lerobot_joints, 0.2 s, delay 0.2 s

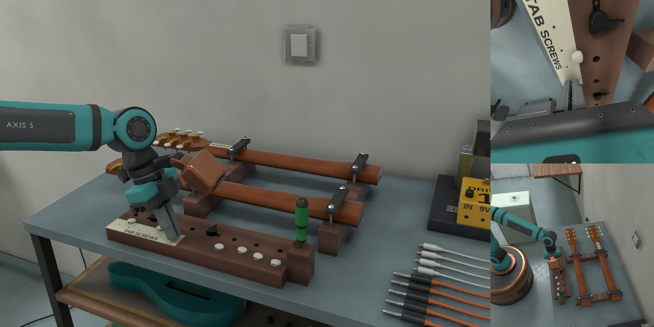R joints 32 1 105 -18 66 68, 569 -387 50, -2 -32 -95, 100 -5 -1, 3. Base. Camera -72 -845 555, 83 37 -42, 39 -92 -4
{"j1.pos": 31.5, "j2.pos": 1.5, "j3.pos": 104.7, "j4.pos": -18.3, "j5.pos": 65.9, "j6.pos": 67.8, "grip.pos": 3, "forward.pos": 0.0, "left.pos": 0.0, "turn_left.pos": 0.0}

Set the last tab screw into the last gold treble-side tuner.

{"j1.pos": 31.4, "j2.pos": 1.3, "j3.pos": 103.9, "j4.pos": -18.2, "j5.pos": 66.8, "j6.pos": 67.6, "grip.pos": 0, "forward.pos": -0.2, "left.pos": 0.0, "turn_left.pos": 0.0}
